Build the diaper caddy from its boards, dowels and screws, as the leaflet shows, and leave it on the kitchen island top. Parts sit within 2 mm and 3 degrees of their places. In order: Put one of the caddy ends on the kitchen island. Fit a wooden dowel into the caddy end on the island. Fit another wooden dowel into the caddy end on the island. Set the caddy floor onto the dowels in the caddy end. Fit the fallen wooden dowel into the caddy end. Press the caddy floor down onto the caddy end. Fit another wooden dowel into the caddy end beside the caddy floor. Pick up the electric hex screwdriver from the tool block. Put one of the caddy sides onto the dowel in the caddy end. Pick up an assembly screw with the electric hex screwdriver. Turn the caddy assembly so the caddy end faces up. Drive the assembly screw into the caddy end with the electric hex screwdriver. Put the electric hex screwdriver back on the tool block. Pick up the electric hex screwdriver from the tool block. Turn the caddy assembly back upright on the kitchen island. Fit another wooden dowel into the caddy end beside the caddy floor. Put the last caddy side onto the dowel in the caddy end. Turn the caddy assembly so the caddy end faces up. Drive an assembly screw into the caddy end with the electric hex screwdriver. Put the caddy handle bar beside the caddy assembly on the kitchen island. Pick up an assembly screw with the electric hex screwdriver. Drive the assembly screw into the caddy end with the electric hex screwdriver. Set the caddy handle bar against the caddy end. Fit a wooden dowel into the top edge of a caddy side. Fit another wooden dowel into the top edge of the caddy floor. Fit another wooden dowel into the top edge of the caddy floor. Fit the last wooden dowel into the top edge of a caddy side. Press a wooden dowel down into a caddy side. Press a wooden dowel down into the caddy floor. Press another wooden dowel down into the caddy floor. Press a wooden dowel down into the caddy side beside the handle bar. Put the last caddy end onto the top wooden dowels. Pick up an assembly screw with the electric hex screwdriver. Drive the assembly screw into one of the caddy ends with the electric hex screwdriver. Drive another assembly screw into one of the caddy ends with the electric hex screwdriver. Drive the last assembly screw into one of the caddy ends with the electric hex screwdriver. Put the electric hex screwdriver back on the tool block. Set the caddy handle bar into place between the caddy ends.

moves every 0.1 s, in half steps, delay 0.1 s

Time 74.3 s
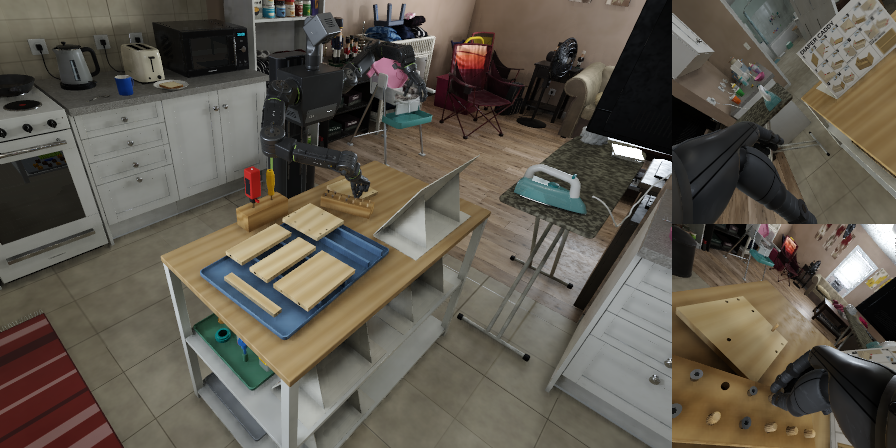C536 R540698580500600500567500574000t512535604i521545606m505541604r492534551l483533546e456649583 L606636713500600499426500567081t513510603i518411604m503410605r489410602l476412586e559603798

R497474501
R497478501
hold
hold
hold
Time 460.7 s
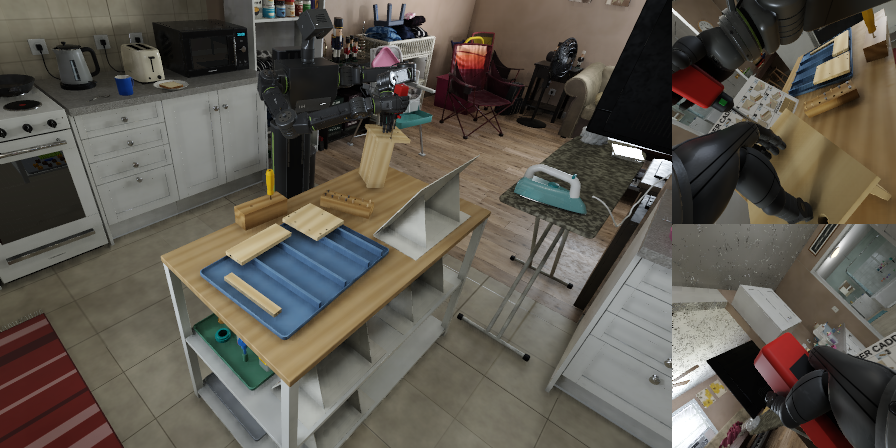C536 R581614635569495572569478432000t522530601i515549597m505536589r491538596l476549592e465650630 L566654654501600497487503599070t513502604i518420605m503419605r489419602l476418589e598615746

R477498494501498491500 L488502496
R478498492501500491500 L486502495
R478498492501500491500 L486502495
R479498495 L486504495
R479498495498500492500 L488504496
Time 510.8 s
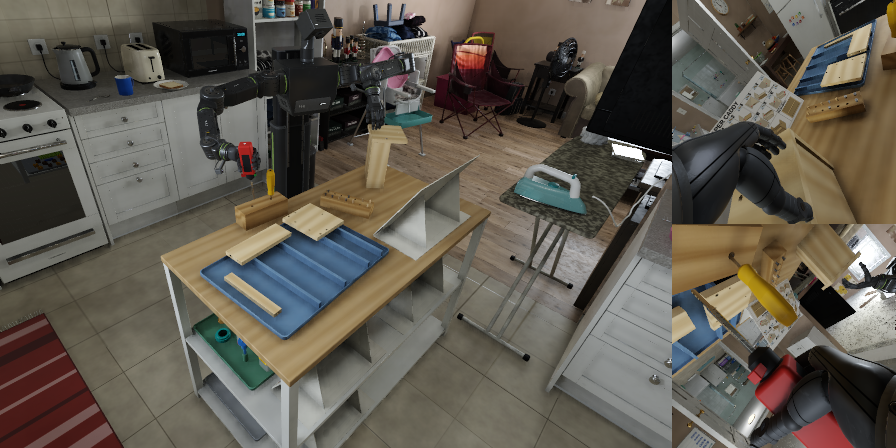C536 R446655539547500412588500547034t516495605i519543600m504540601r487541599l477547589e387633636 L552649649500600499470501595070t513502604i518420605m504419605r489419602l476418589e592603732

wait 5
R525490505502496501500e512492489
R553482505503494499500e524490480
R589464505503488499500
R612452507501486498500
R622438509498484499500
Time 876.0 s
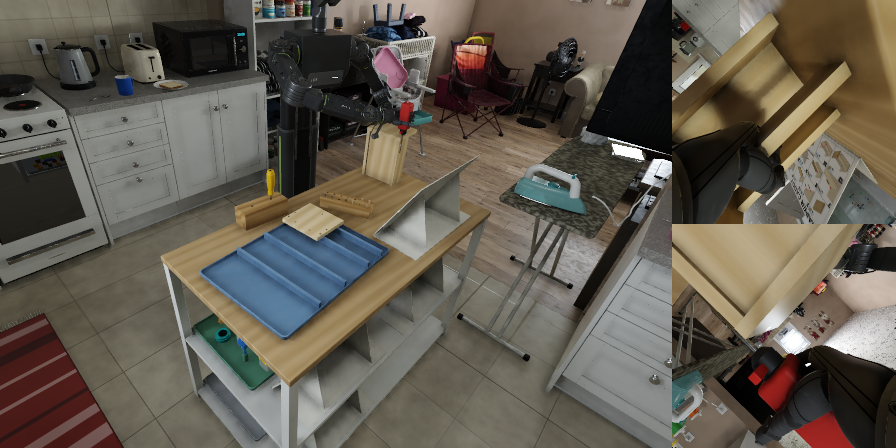C536 R593639634596504472528510596030t512499606i522545600m504538600r488539599l476548590e474611615 L595687661565506424576487564000t504456596i516464554m505466554r494469552l479429592e575652777

Li503503498m499502499r495498493l499488495
Li503503497m500501498r495498492l499488494
Li501501495m500501497r497498491l499491495
Li499500495r499498490l501501500
R497494501
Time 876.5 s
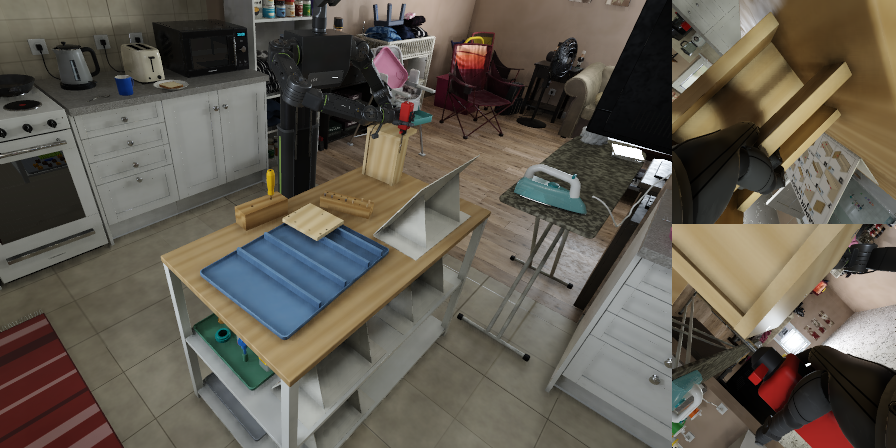C536 R593639634596504472528510596030t512499606i522545600m504538600r488539599l476548590e474611615 L595687661564506424576488564000t504456596i519466554m504467554r489470552l477413586e575651777

R502476497
R510450492
R511412491
R503384492
R476380486500504500500
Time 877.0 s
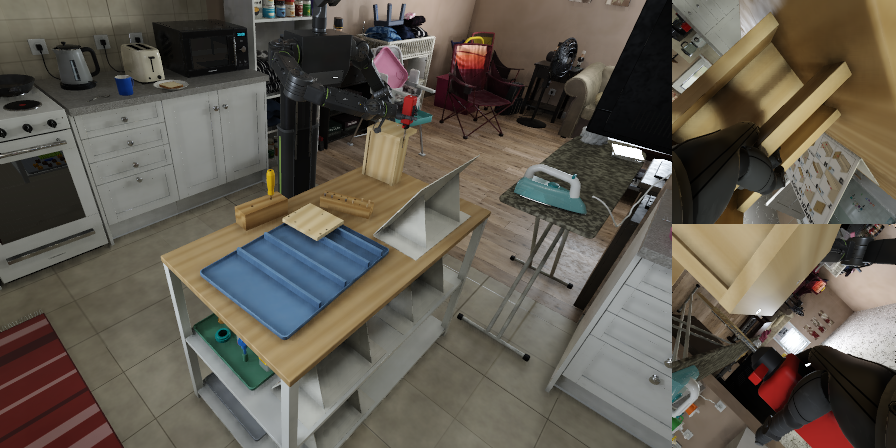C536 R595627632596504472528510596030t512499606i522545600m504538600r488539599l476548590e475602614 L595687661564506424576488563000t504456596i518466554m504467554r489470552l479420589e575651777

R444396471501508498500
R412436459504512498500
R388472447504514498500
R376498441504516498500
R372508438502518497500
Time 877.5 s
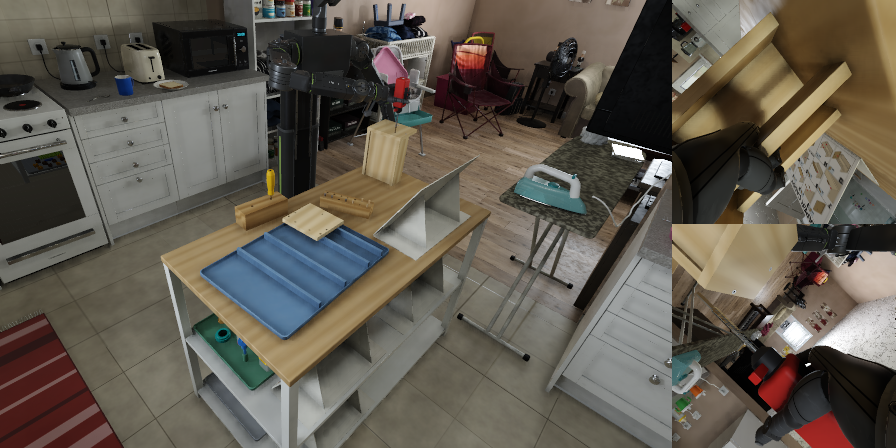C536 R578614623593503463536508593030t512499606i522545600m504538600r488539599l476548590e455597609 L595687661564506424576488563000t504456596i518466554m504467554r489470552l479420589e575651777

R371512440502518497500
R371514440501518498500
R371514440501518498500
R371512440501518498500e379494528
R371512440502518497500e384482534
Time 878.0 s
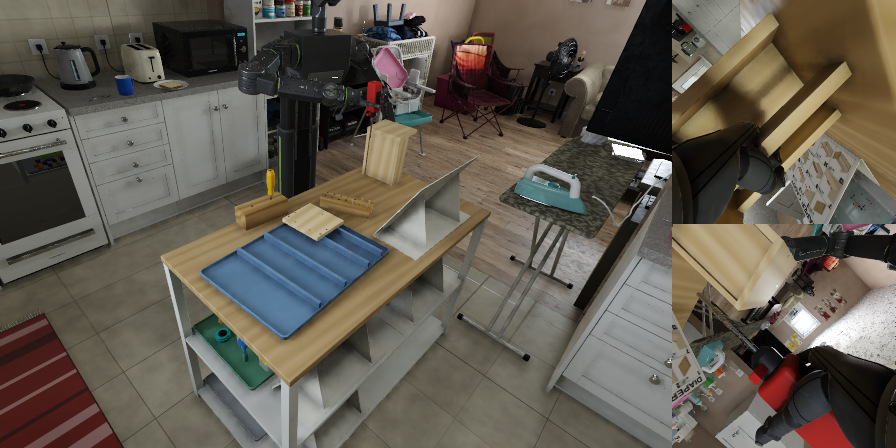C536 R550617610587502451548506587030t512499606i522545600m504538600r488539599l476548590e427601612 L595687661564506424576488563000t504456596i518466554m504467554r489470552l479419589e575651777

R371512440504516498500e389474540
R374512440504518498500e398478546
R374512440504518498500e404480550
R374512440501518498500
R371514440501518498500
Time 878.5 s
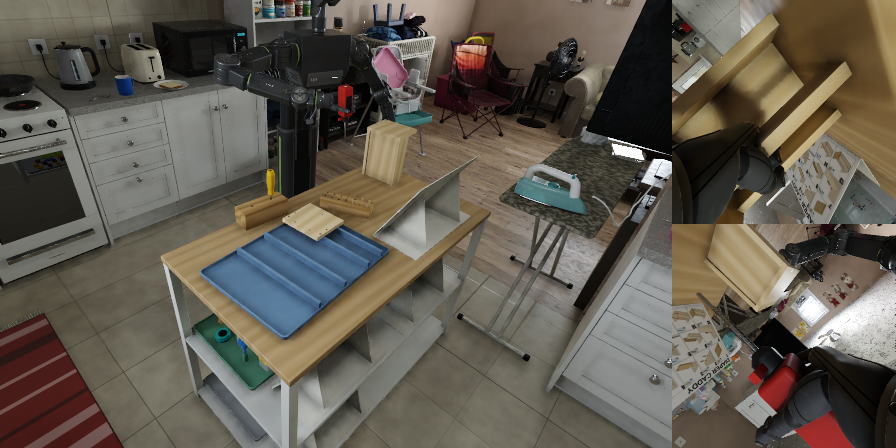C536 R523619596580501441559502580030t512499606i522545600m504538600r488539599l476548590e405597622 L595687661564506424576488563000t504456596i518466554m504467554r489470552l478419589e575651777

R371512440503518499500
R376512441504518498500
R394510449503514499500
R417508462503512499500
R450506477
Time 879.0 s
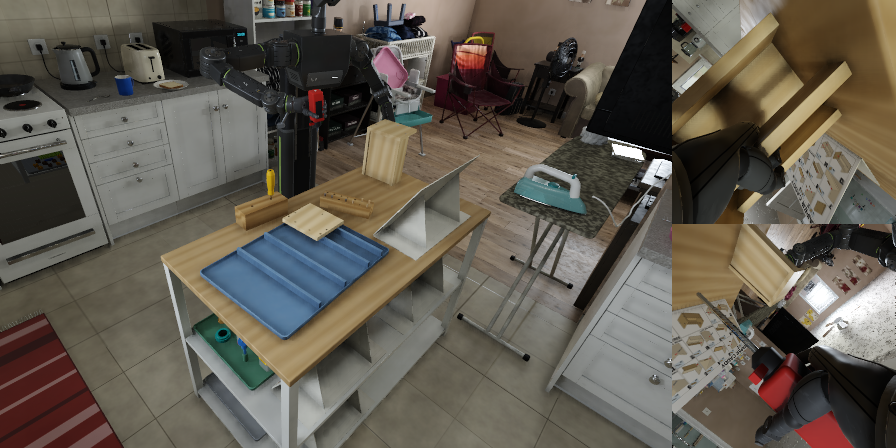C536 R499621584573501432568500573030t512499606i522545600m504538600r488539599l476548590e391596634 L595687661564506424576488563000t504456596i518466554m504467554r489470552l478419589e575651777

hold
hold
hold
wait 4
R502498504
hold
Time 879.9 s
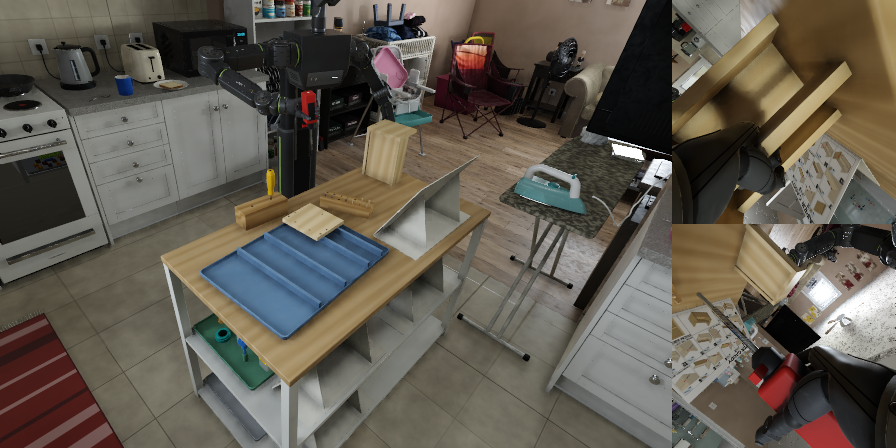C536 R496622583572502431569500572030t512499606i522545600m504538600r488539599l476548590e390596636 L595687661564506424576488563000t504456596i518466554m504467554r489470552l478419589e575651777

hold
hold
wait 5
L496492495505498496500
L491484489513498492500
L485474480520498485500
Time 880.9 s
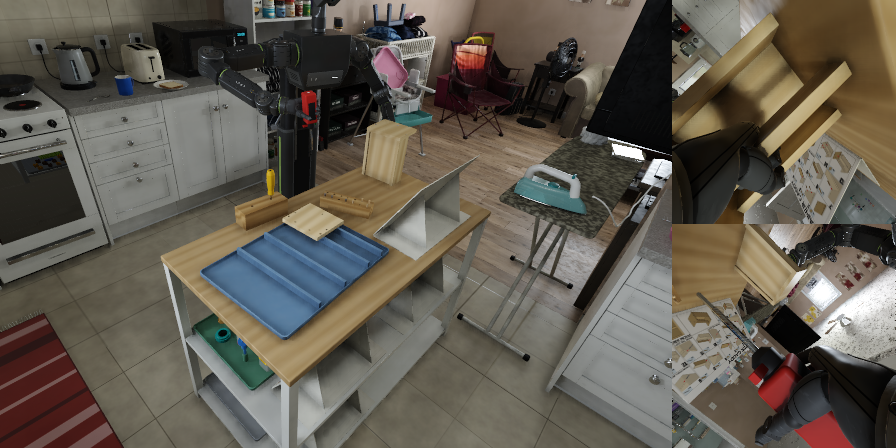C536 R496622583572502431569500572030t512499606i522545600m504538600r488539599l476548590e390596636 L594686660564507424576485563000t504456596i518466554m504467554r489470552l478419589e575652777

L479468474525500481500
L478466468529500479500
L482466463529502479500
L488468460528506478500e509510455
L492470458528510478500e525500449
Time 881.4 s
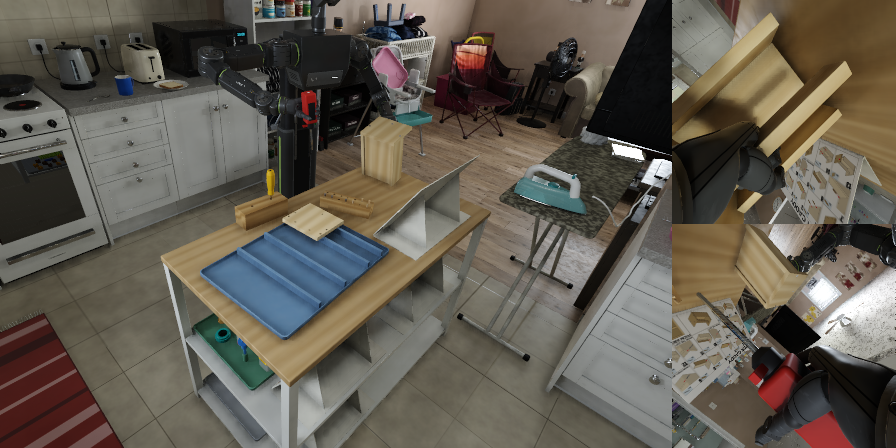C536 R496622583572502431569500572030t512499606i522545600m504538600r488539599l476548590e390596636 L590680653565512425573461556000t504457596i518466554m504467554r489470552l478419589e573655771

L496474456526512479500e539492444
L498476457525514478500e548484441
R499496504 L500478458525518478500i498498500m500499500r503498497l500501500e551478440
L500480458522520479500i498497500r504496496l501503501e548474441
L500484458521520480500i497496500m501498500l501504502
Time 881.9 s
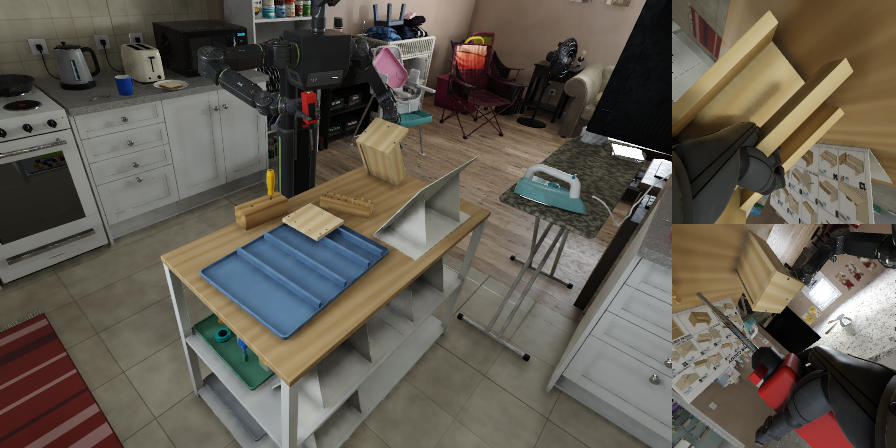C536 R496622583572502431569500572030t512499606i522545600m504538600r488539599l476548590e390596636 L589676643559516421569439539000t504456596i517465555m504466554r491469552l479421590e582653759

L500486458521520480500m501499499r504496494
L498488460519522479500i499499497m501499498r503497492l500498499
L496490463518524481500i501501495m501500497r501498491l500497499
L494492467517524483500
L494492469515524481500
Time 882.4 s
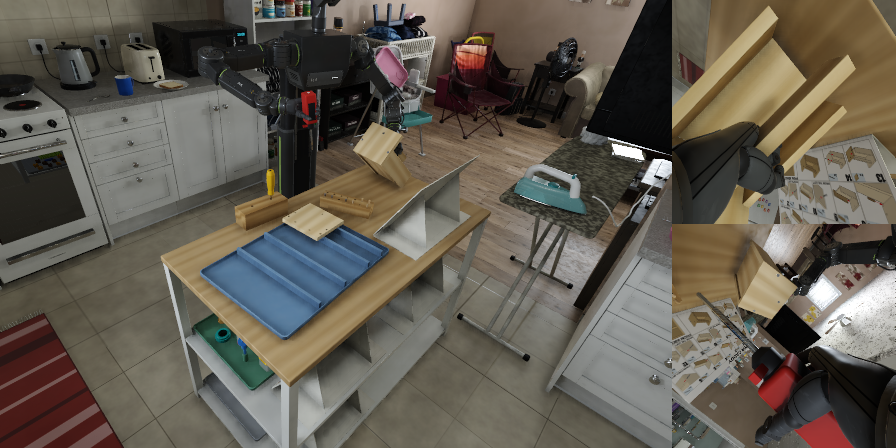C536 R496622583572502431569500572030t512499606i522545600m504538600r488539599l476548590e390596636 L588675633549518415561422518000t504456596i516463554m505465554r494468552l479419589e588647747

L491494472516522480500
L489496473515522479500i501502500m498501500r496500496l500503501
L487500476515522479500i502503500m497502500r496499494l501505502
L486502481514522480500i503504500r495498493l501507503
L484504484515522479500m498502499r495498492l501507502
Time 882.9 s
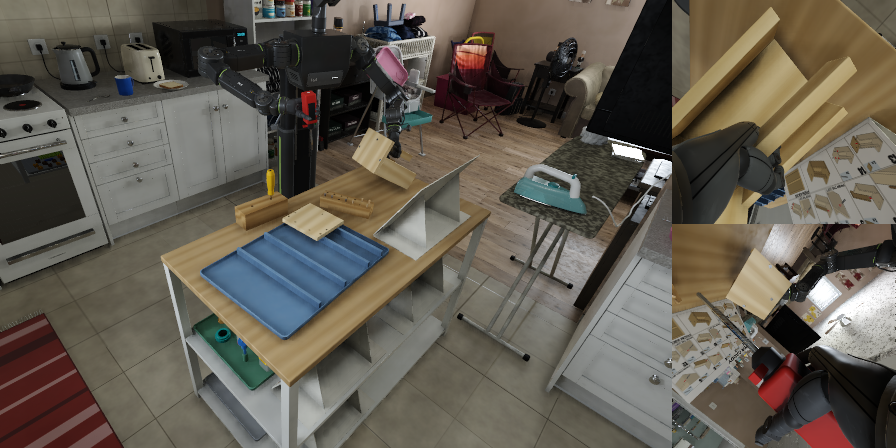C536 R496622583572502431569500572030t512499606i522545600m504538600r488539599l476548590e390596636 L586676627538520410546411500000t503456596i518466555m503467554r491469552l479422590e591644738

L482506487515522479500i501502497m500502498r496498491l501509503
L479508488513520477500i499499496m502501498r499498490
L480510491513518475500
L476512493513518475500
L473516496512516472500i498498500m501498500r504498498l499488496
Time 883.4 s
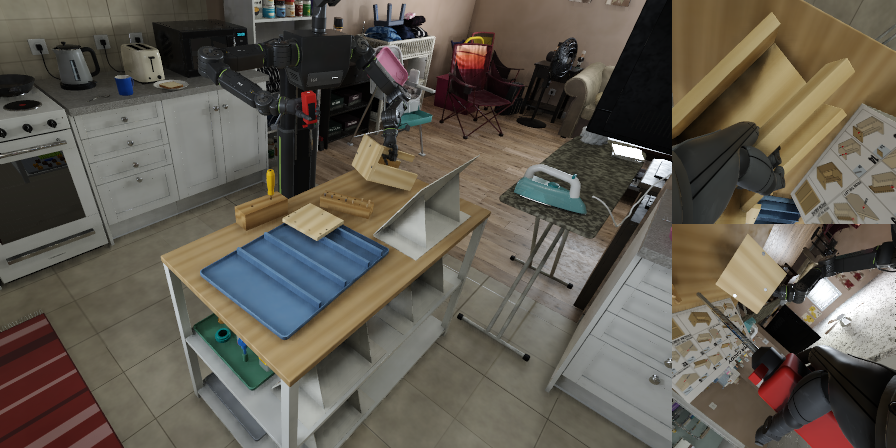C536 R496622583572502431569500572030t512499606i522545600m504538600r488539599l476548590e390596636 L582679623529521406525404486000t504457597i518466554m504467554r489470551l480429592e590643732

L471518497512514472500i498497500r504497497l499486495
L470520498510510471500i497496499m500497499r504496496l499487494
L470520498511508474500r504496494l498488494
L471520499509506477500i499499496m500498497r502497492l499495497
L476516500508502481500i501502495m500500497r500498491l501506503
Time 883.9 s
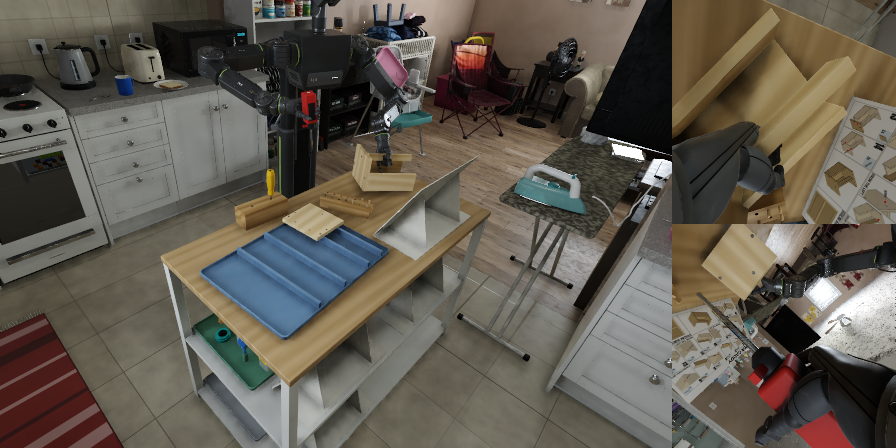C536 R496622583572502431569500572030t512499606i522545600m504538600r488539599l476548590e390596636 L575684622526521406501402479000t504455596i515462555m505465554r494467552l477411584e587645726

L480512501506500485500
L487508501
L491506503503500495500
Li501501500m500501500r497500497l501504502
L497502505502500497500i502502500m500502500r496499495l501507503
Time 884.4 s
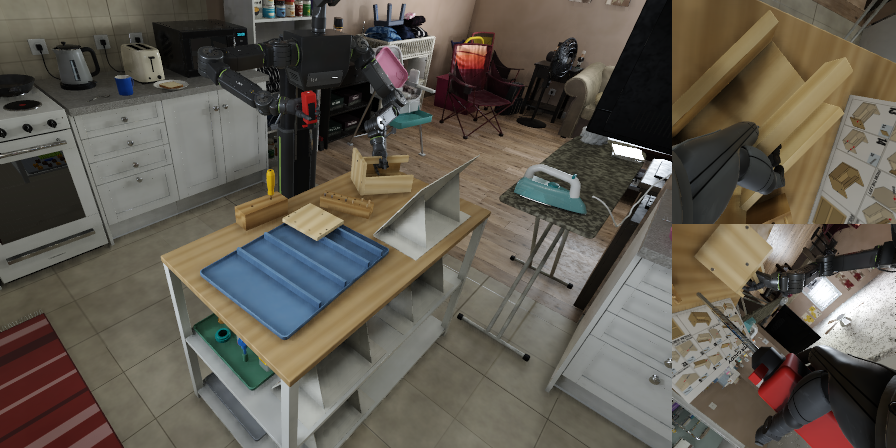C536 R496622583572502431569500572030t512499606i522545600m504538600r488539599l476548590e390596636 L573686621527521406493403476000t504456596i517464554m505465554r493469552l479420589e584646724

Lm500503500r495498494
Li502502498r495498493l501509502
L498496506i500502496m500502498r496498492l501504501
Li499501495r499498490l500498499
hold
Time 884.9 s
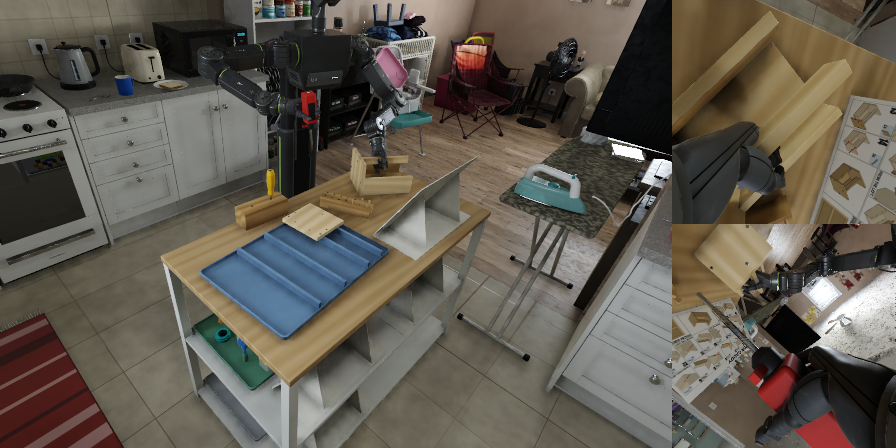C536 R496622583572502431569500572030t512499606i522545600m504538600r488539599l476548590e390596636 L573687621527522406493403476000t504457596i518466554m505467554r489470552l480428592e584646723

hold
hold
Li499498499m500498499r504497497l500497499
Lm500497499r504496496l500499500
Li498497499m500496499l501501501
Lm500497498r504496494l501504502
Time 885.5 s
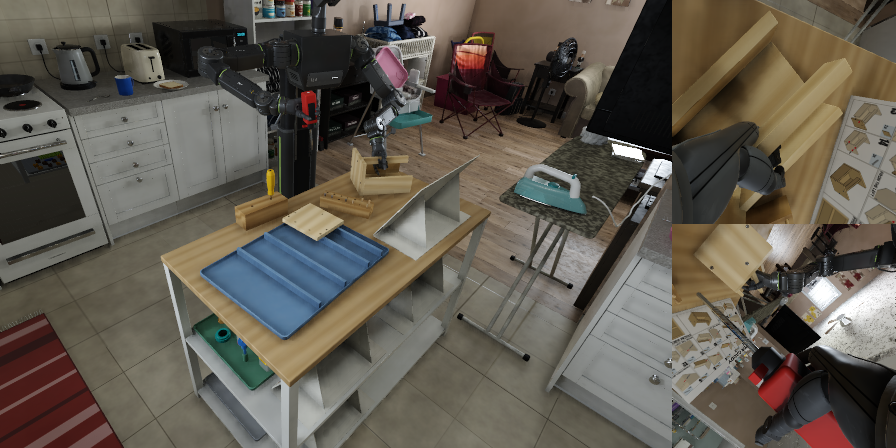C536 R496622583572502431569500572030t512499606i522545600m504538600r488539599l476548590e390596636 L573687621527522406493403476000t504456596i517464555m505466554r492469552l479423591e584646724

Li499499497r503497492
L499498504t500497499i500500497m500500498r501499495l500501500
Lt500499499i500501499m500500499r499500498l500498499
Lt500501500i500500501m500500501r499500500l500497499
Lt500501501r499499500
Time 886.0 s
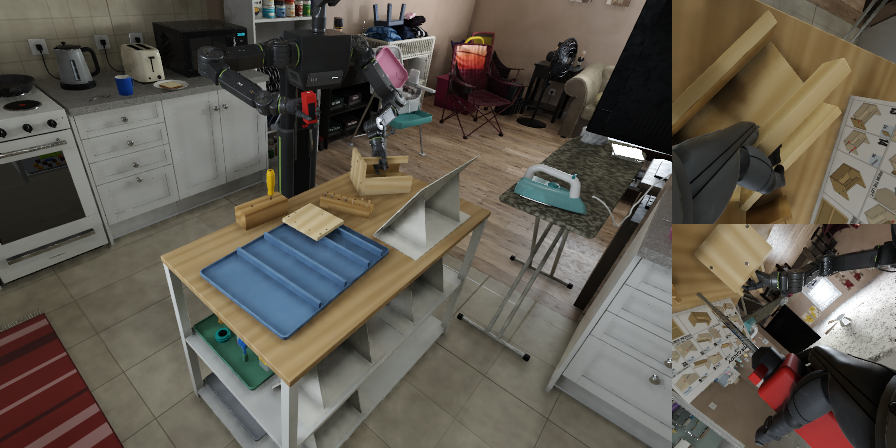C536 R496622583572502431569500572030t512499606i522545600m504538600r488539599l476548590e390596636 L573687621527522406493403476000t504456596i516463555m505465554r493468553l479426591e584646724

Lt500502501m500499501r499499500l500498500
L498496503i501499500m500498500r499499500l500498499
Lt501515504i501502517m500499518r498496521l499494497
Lt505531507i502480545m499480542r497473542l499491496
Lt507538505i501460545m499464545r496460544l498489495
Lt509532502i501451528m499468529r498465527l499494497
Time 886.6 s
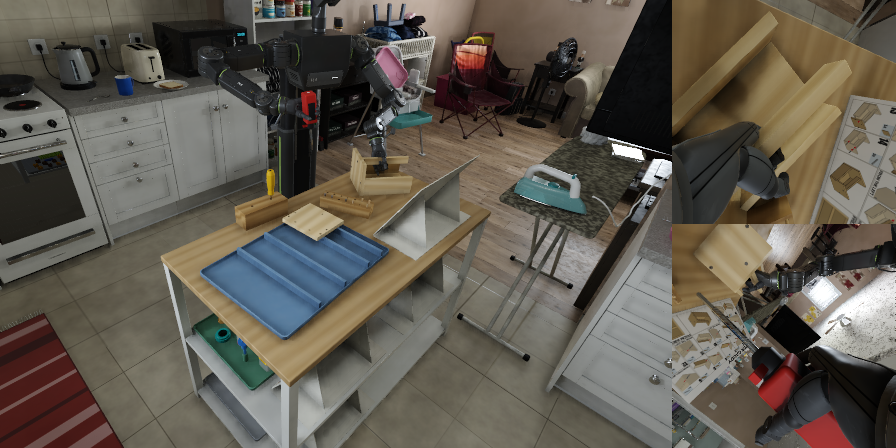C536 R496622583572502431569500572030t512499606i522545600m504538600r488539599l476548590e390596636 L573687621527521406492403476005t507477603i518460588m504459585r490459585l478418589e584646724

Lt504513500i497455502m500478510r500481508l499496498
Lt502501500i496472495m500492503r501494501l499497498
Lm500495502r500495501l499496498
Li501509503m500497501l499497498
Li502519505r500497501l499497498
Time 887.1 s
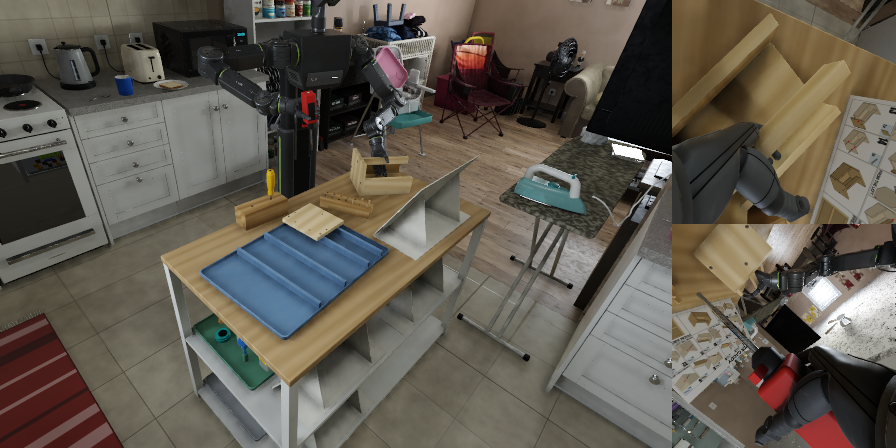C536 R496622583572502431569500572030t512499606i522545600m504538600r488539599l476548590e390596636 L572686621527521406492403476068t513495604i515403599m504428605r490428602l477413586e584646723

Li503521505
Li501513502m500499500r500499500
L498496513i501508501
L493490527
L487486547i500503500
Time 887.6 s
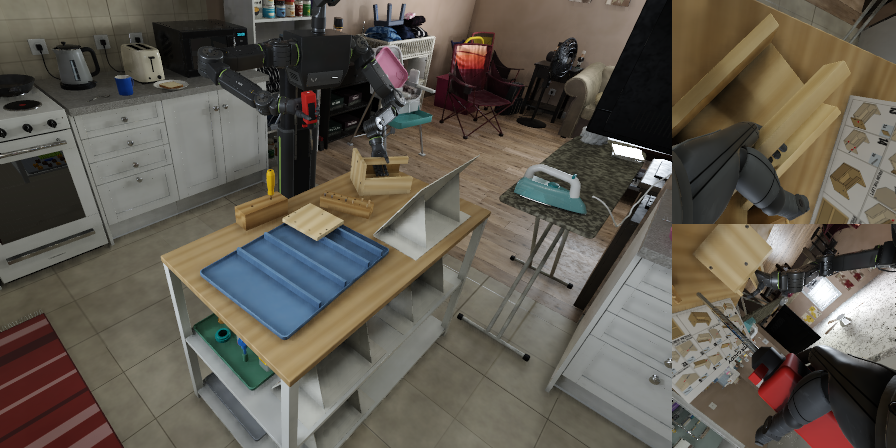C536 R496622583572502431569500572030t512499606i522545600m504538600r488539599l476548590e390596636 L572686622527521406492403476056t513495604i518427605m504427605r489426602l476413586e584646725

L482482565i500501500l500500501e511506547
L478478577i500499500l500502501e512506557
L476478583i500498500l500503502
L479480573l500503502
L483484559l500503502
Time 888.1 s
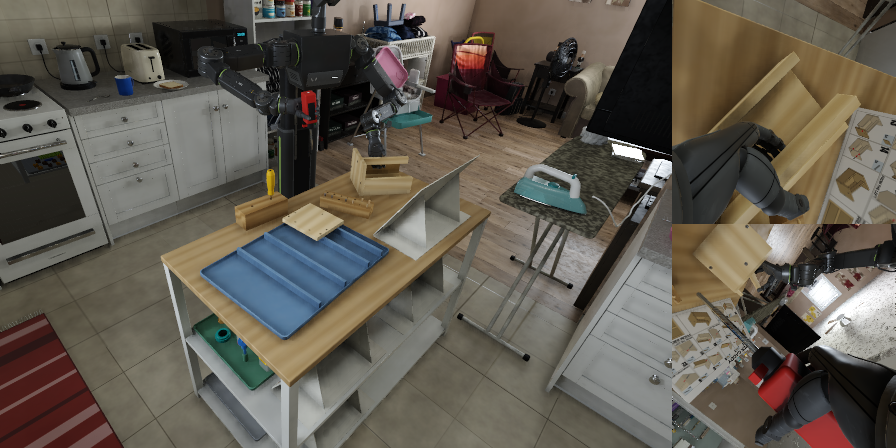C536 R496622583572502431569500572030t512499606i522545600m504538600r488539599l476548590e390596636 L568682636527522406492403475056t513495604i518427605m504427605r489426602l476414587e587647736

L488488538l501503502
Ll501503502
L499496509l500504502
Ll500504502
Ll500504501
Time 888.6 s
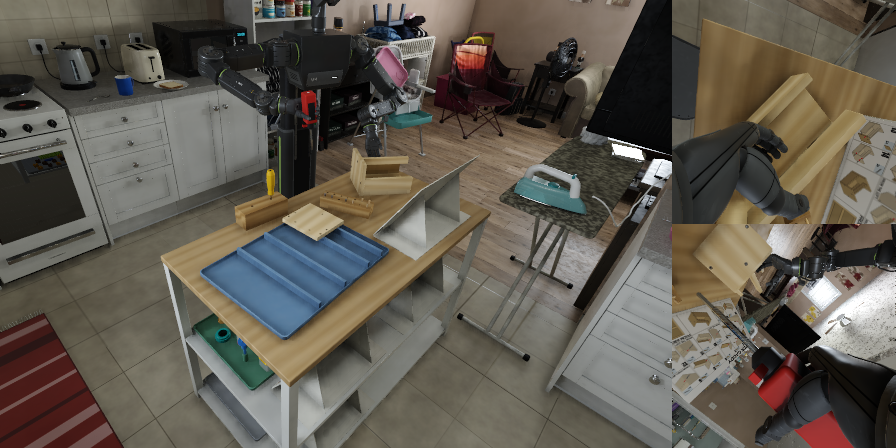C536 R496622583572502431569500572030t512499606i522545600m504538600r488539599l476548590e390596636 L566681642527522406492403475056t513495604i518427605m504427605r489426602l477421590e588646739

Ll500503501
Ll500502501
hold
L502500504
hold
hold
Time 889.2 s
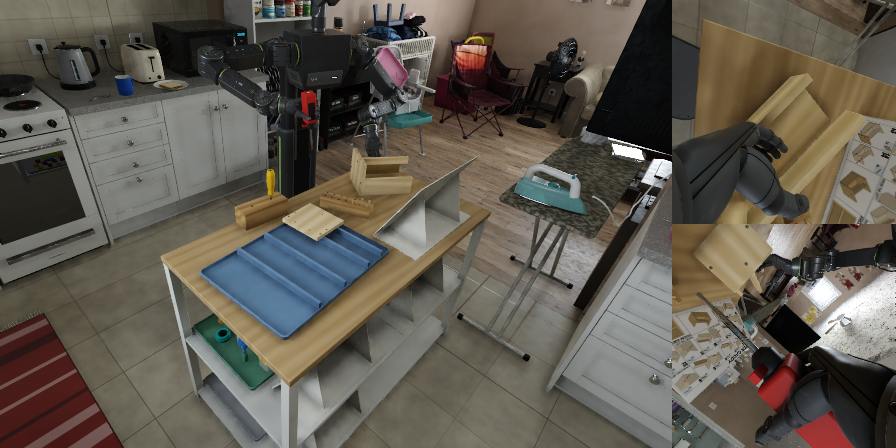C536 R496622583572502431569500572030t512499606i522545600m504538600r488539599l476548590e390596636 L566681642527522406492403475056t513495604i518427605m504427605r489426602l477424591e588646739

hold
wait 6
L497476515
L493452524499500502500
L486428531497496505500
L480416530493494510500e533462491
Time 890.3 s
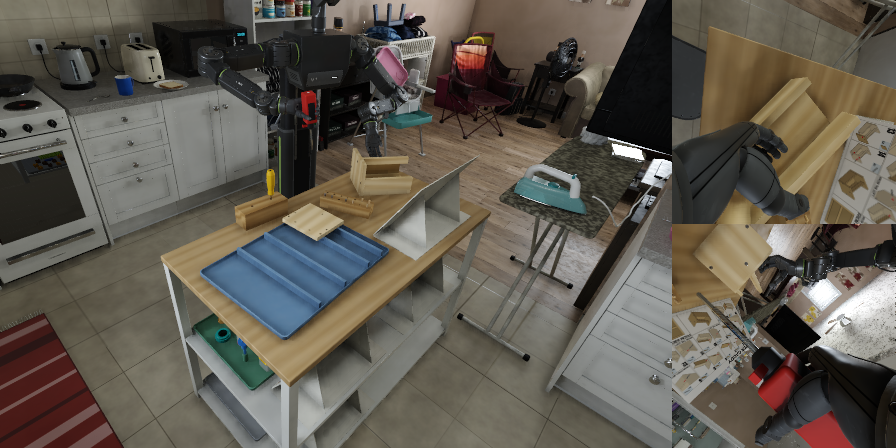C536 R496622583572502431569500572030t512499606i522545600m504538600r488539599l476548590e390596636 L565675645527522406493403476056t513495604i518427605m504426605r489426602l477424591e590645741

L482424526490484518500e551432472
L491448520487468533500e545436470
L504474512485454546500e523464484
L509490504487446554500e507486490
L513494499487444557500e509482487
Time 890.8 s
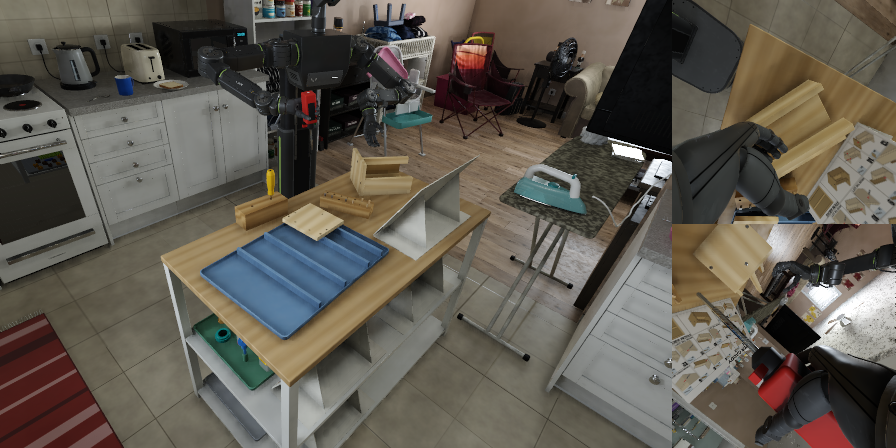C536 R496622583572502431569500572030t512499606i522545600m504538600r488539599l476548590e390596636 L564665649544522413522403486056t513495604i518427605m504426605r489426602l477424591e596636737

L515496493489442558500e516468477
L517494485493442559500e522454472
L519492479498444559500e523446470
L520488475500446560500e523440470
L521482473504446561500e521444473
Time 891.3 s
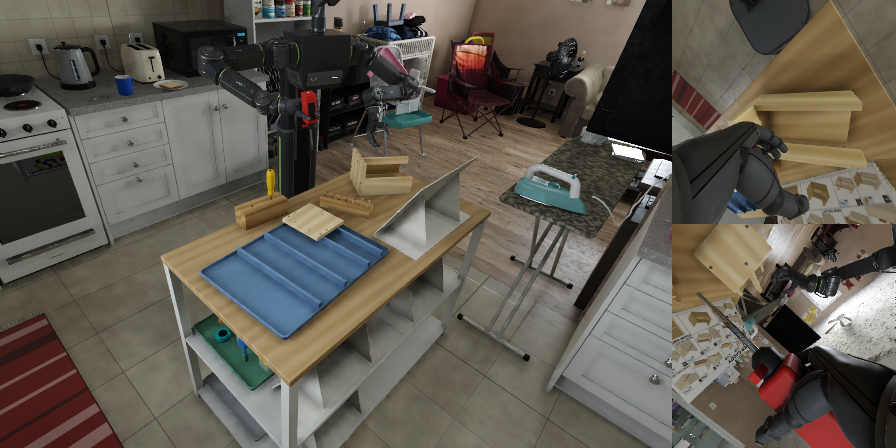C536 R496622583572502431569500572030t512499606i522545600m504538600r488539599l476548590e390596636 L568664646563543435562422508056t513495604i518427605m504426605r489426602l477424591e600627731

L523474474506448562500e513458477
L524466473508448562500
L524460475510448563500e506474485
L526456477511448561500e509464484
L526454479511448561500
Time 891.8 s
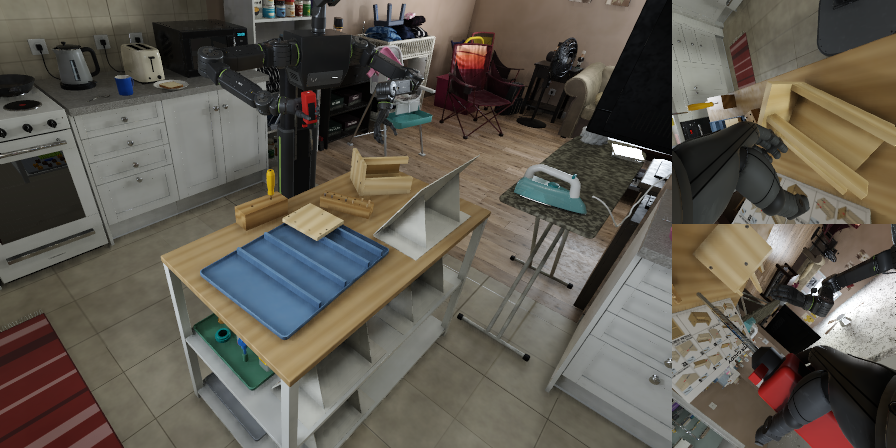C536 R496622583572502431569500572030t512499606i522545600m504538600r488539599l476548590e390596636 L573659640556574463583455534056t513495604i518427605m504426605r489426602l477424591e603619727

L530456482511448561500
L532460486511446561500
L534466487509446560500
L534476489508446559500
L536488491508446559500
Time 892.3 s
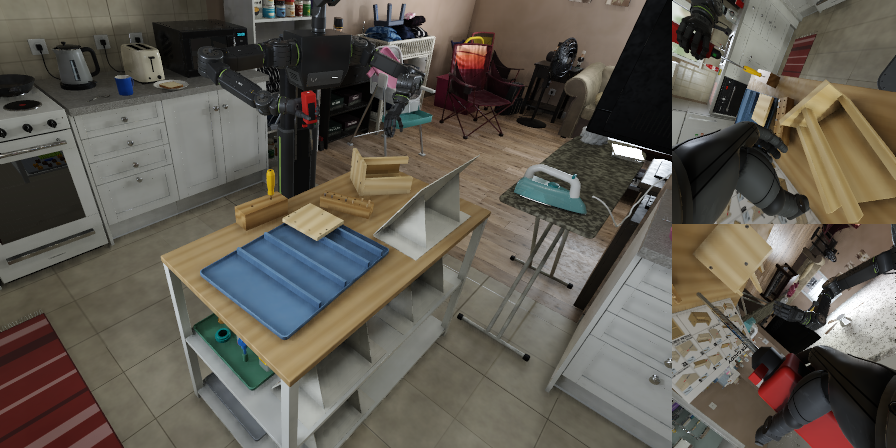C536 R496622583572502431569500572030t512499606i522545600m504538600r488539599l476548590e390596636 L579651637526596488576488564056t513495604i518427605m504426605r489426602l477424591e603617727

L539504496508444559500
L542520500509444557500
L543538505509444557500
L544554511512444557500
L544570518513442555500
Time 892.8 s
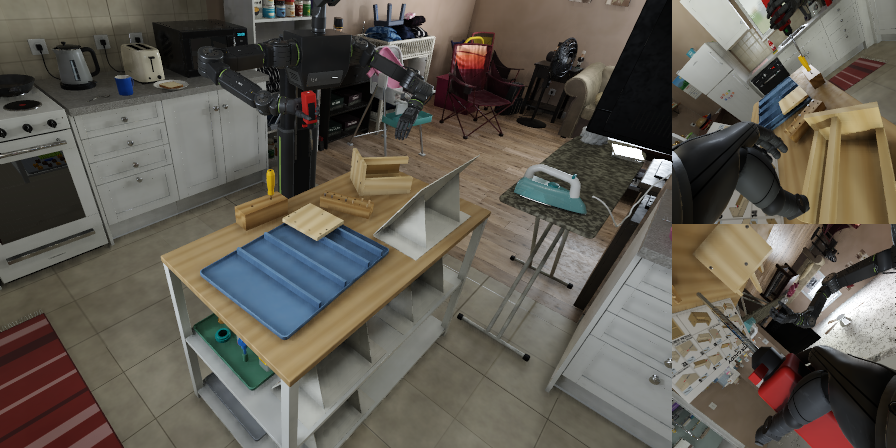C536 R496622583572502431569500572030t512499606i522545600m504538600r488539599l476548590e390596636 L586657637485599498544508589056t513495604i518427605m504426605r489426602l477424591e602623731

L543580522514442554500
L544584528515440552500
L544580531516440550500
L545564526516442547500
L542542517512450540500
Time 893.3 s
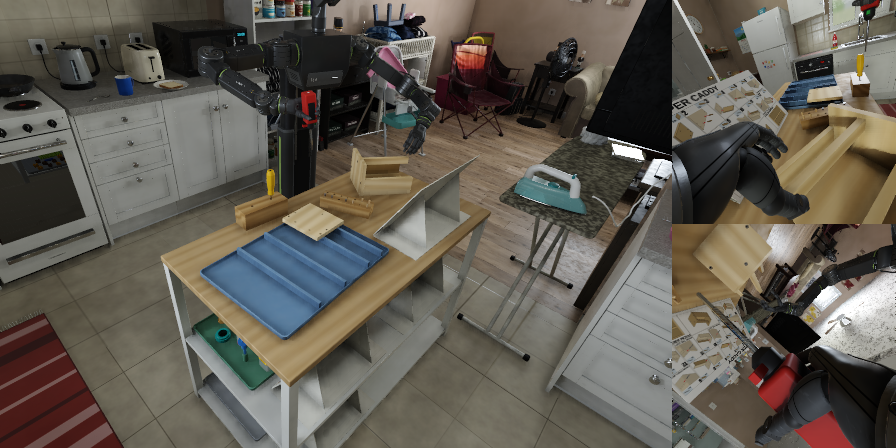C536 R496622583572502431569500572030t512499606i522545600m504538600r488539599l476548590e390596636 L594673641450586495498505600056t513495604i518427605m504426605r489426602l477424591e600631739

L536520508507458532500
L528504502504470522500
L519498501501480513500
hold
L503498502
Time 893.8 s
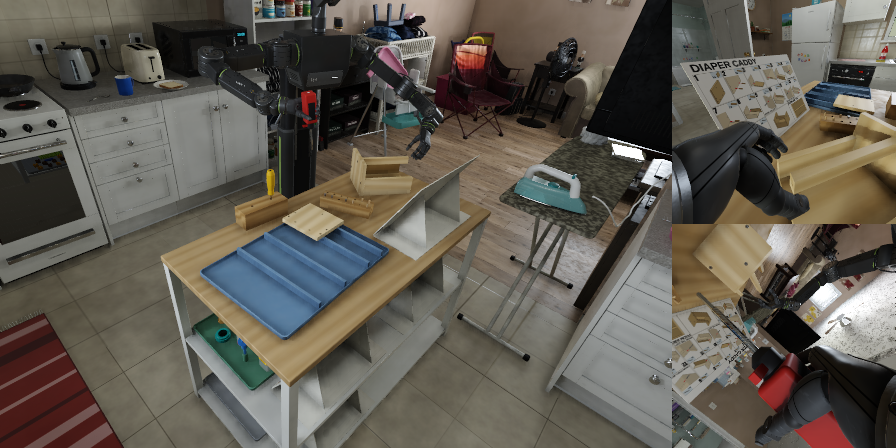C536 R496622583572502431569500572030t512499606i522545600m504538600r488539599l476548590e390596636 L600675641438577485476499597056t513495604i518427605m504426605r489426602l477424591e599633741

hold
L498500503500500500500
hold
L499498502i500499500
L501498503t500503501i500496501m500498501r500504499l500501500
Lt500509501i501490501m501493501r500520493l502514502
Lt500513499i502487499m501488500r501537475l504533493
Lt500512498i502489498m502486499r502535463l506543472
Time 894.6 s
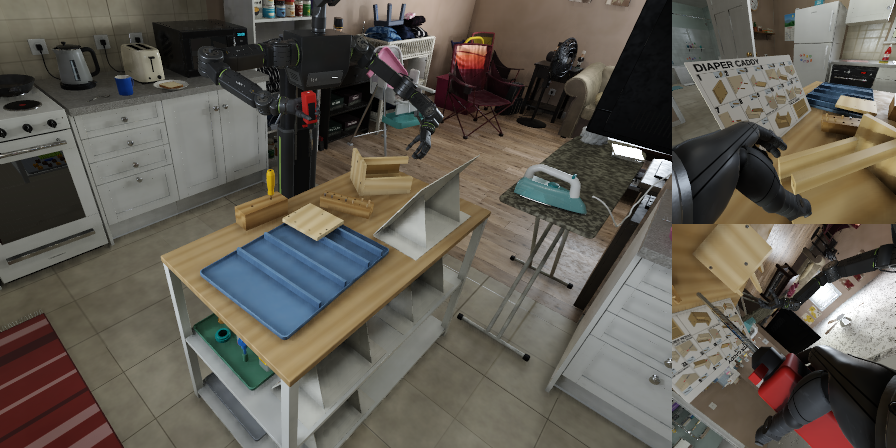C536 R496622583572502431569500572030t512499606i522545600m504538600r488539599l476548590e390596636 L600675641438577485476499597072t513503605i519416606m504420606r490446595l478439593e599633741

Lm501490499r502520462l504529459
Lr501506477
Lr500500490l499498485
Lr500500496l500499496
Lr500500498
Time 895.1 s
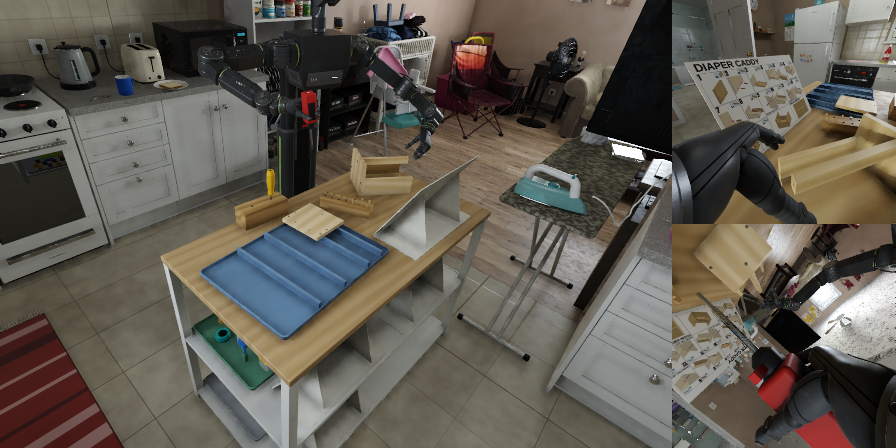C536 R496622583572502431569500572030t512499606i522545600m504538600r488539599l476548590e390596636 L600675641438577485476499597081t513510603i520411604m505410605r492466556l482468552e599633741

Ll501500498
hold
hold
Ll500500499
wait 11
L493506500t500492502i500503501m500504501
L486514500t500490501i500505501m500506500
L478526497
L472532495499502502500t500494500i500505500m500505500
L472534495t500494500i500505500m500505500
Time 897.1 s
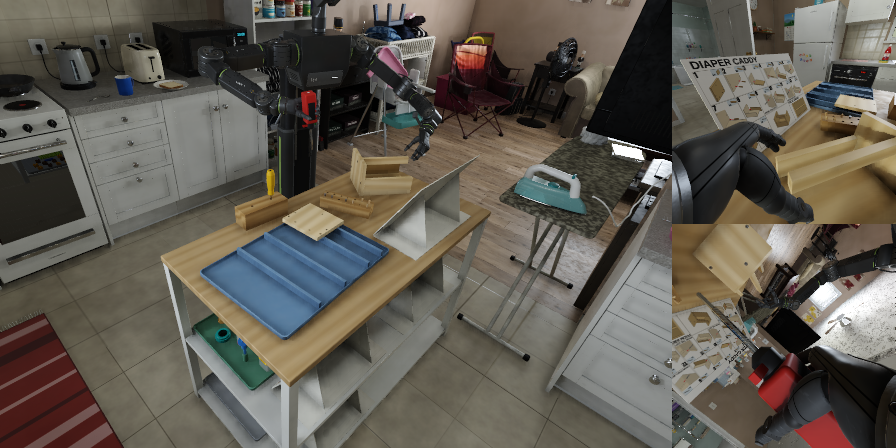C536 R496622583572502431569500572030t512499606i522545600m504538600r488539599l476548590e390596636 L597678641438577485476499597073t513501604i520416605m505416605r492467555l482467550e598635740

L476528496t500493500i500505500m500505500
L482522497t500494500i500505500m500505500
L488514499t500494500i500505500m500505500
Lt500494500i500505500m500505500
L496502502t500495500i500505500m500505500
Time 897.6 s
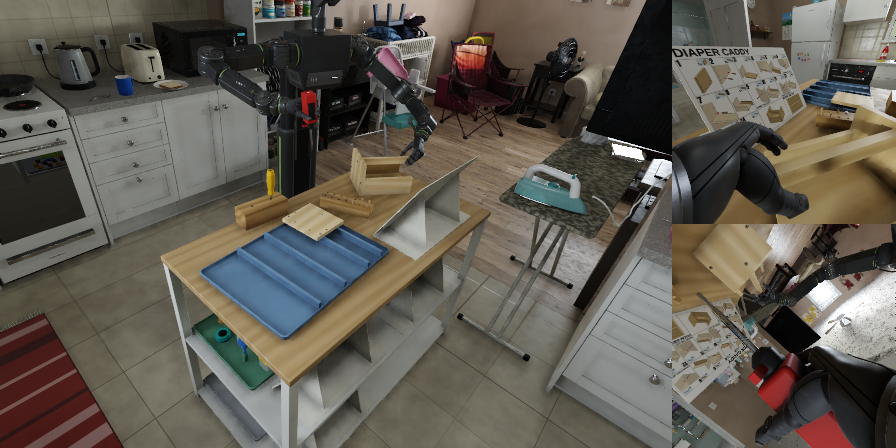C536 R496622583572502431569500572030t512499606i522545600m504538600r488539599l476548590e390596636 L593683639437577485477500597057t513493604i520424605m505423605r492467555l482467550e596638739

Lt500495500i500505500m500505500
Lt500496500i500505500m500505500
Li500505500m500505500
Lt500497500i500505500m500505500
Lt500497500i500505500m500505500
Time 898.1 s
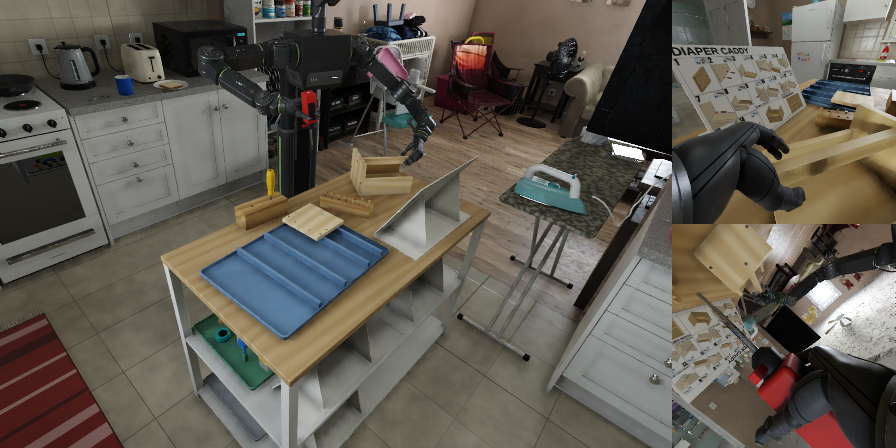C536 R496622583572502431569500572030t512499606i522545600m504538600r488539599l476548590e390596636 L593684639438577485476500597043t513486604i520431605m505431605r492467555l482467550e596638739

Lt500497500i500505500m500505500
Lt500497500i500505500m500505500
L501498503t500497500i500505500m500505500
Lt500497500i500505500m500505500
Lt500497500i500505500m500505500
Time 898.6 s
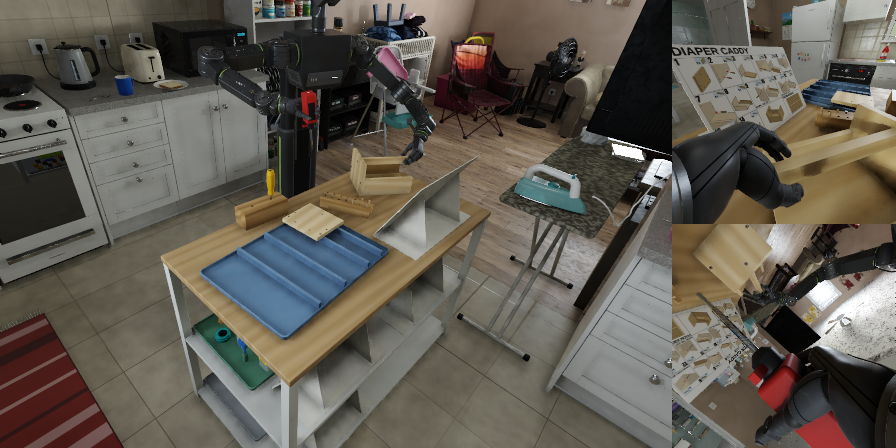C536 R496622583572502431569500572030t512499606i522545600m504538600r488539599l476548590e390596636 L593684639438577485476500597031t513482604i520439605m505438605r492467555l482467550e596638739

Lt500497500i500505500m500505500
Lt500497500i500505500m500505500
Lt500496500i500505500m500505500
Lt500496500i500505500m500505500
Lt500496500i500505500m500505500
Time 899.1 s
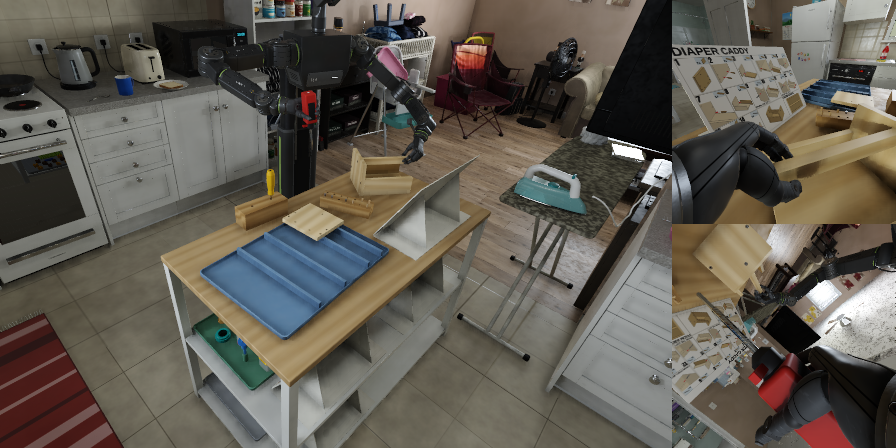C536 R496622583572502431569500572030t512499606i522545600m504538600r488539599l476548590e390596636 L593684639438577485476500597020t513478604i520446605m505446605r492467555l482467550e596638739

Lt500496500i500505500m500505500
Lt500496500i500506500m500505500
Lt500496500i500501500m500501500
Lt501483494i498509496m500508496r500500499l500500499
Lt504467484i497517492m499516491r500500498l500500498
Lt507457472i495524487m499522486r500500497l501500498
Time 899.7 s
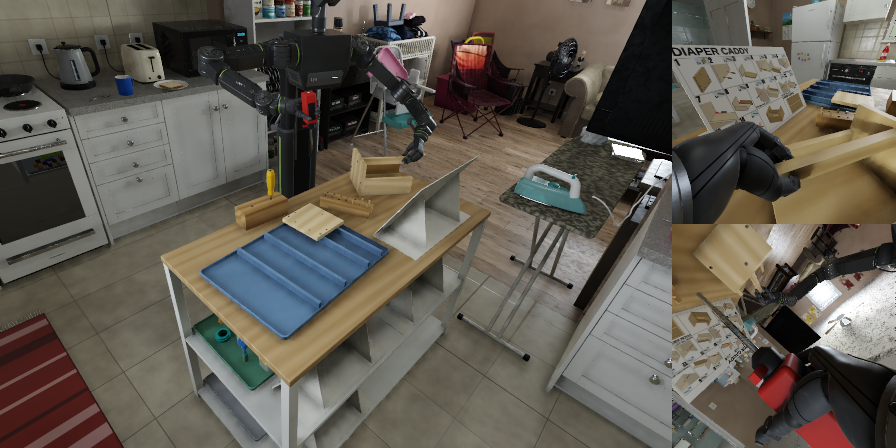C536 R496622583572502431569500572030t512499606i522545600m504538600r488539599l476548590e390596636 L593684639438577485476500597010t513473604i520450606m505450605r492467555l482467550e596638739

Lt506459472l501500498
Lt506458472i493525487m497523486r500500498l501499498
Lr500500498l501500498
Lr500500498l500500498
hold
L498496503r500500498l500500498
L492486502500500493500
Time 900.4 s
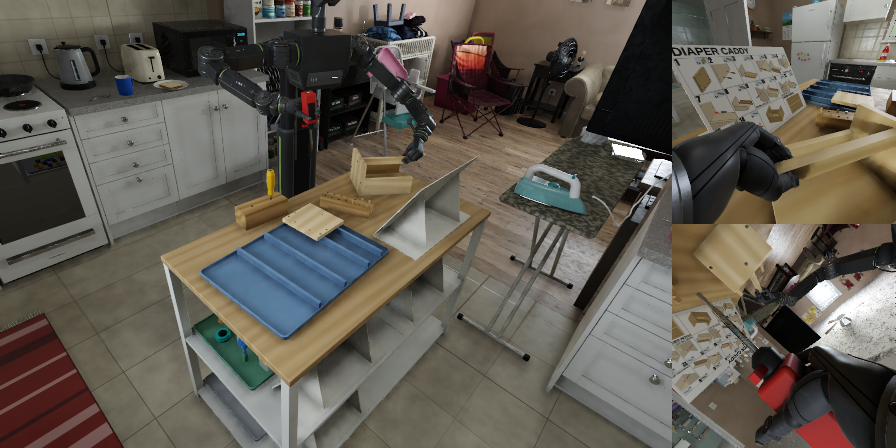C536 R496622583572502431569500572030t512499606i522545600m504538600r488539599l476548590e390596636 L593684639438577485476500597009t513472604i520451606m505451605r492467550l482467545e596638739

L481470499503500485500
L467450494505500475500r500499498l500499499
L452434491507500469500
L442428489509502462500
L436428487510502461500
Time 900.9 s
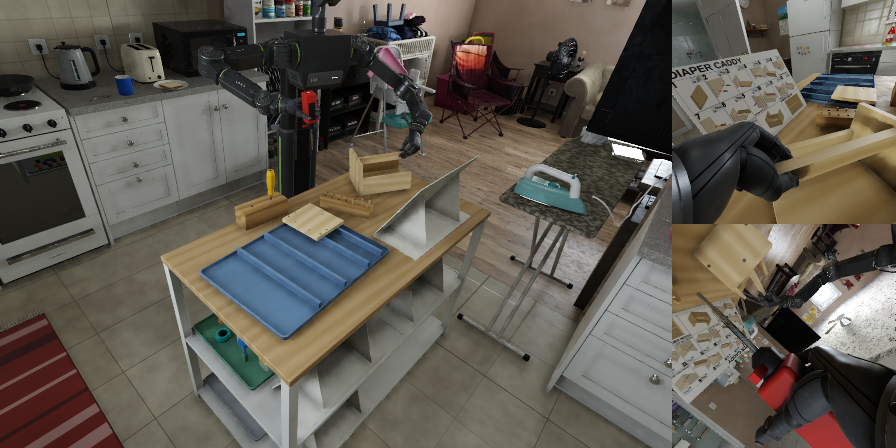C536 R496622583572502431569500572030t512499606i522545600m504538600r488539599l476548590e390596636 L586675638452587488476500597009t513472604i520451606m505451605r492466548l482466544e600631741

L433432485510500461500
L428436484509500462500t507458471r500499499l500499499
L427442483509500462500
L422446483510502461500
L422450480510502461500e488478416
